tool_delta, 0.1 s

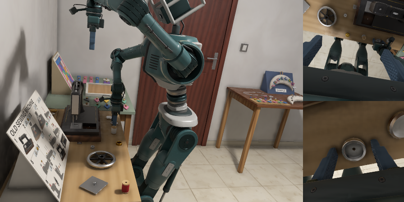R -144 624 1389, -2 100 0, -21 -1 98, 62. L -243 155 1132, 0 100 0, -22 0 98, 110. Base. Camera 641, 4 32 95, 99 -13 0

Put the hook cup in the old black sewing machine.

R500500505500500500500 L500500500 B500500500
